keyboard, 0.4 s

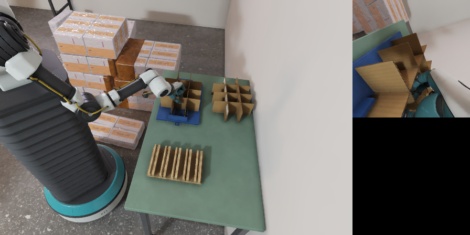R 52 830 828, 51 86 -2, 9 -4 100, 23, tips 15 29 124, 23 70 124, 6 65 125, -10 40 65, -22 39 58. Base. Camera 917, 3 76 65, 100 -4 0

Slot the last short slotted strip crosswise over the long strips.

> a9 r49 s11 z61 thumb 0 -37 -1 index 1 34 1 middle 0 38 0
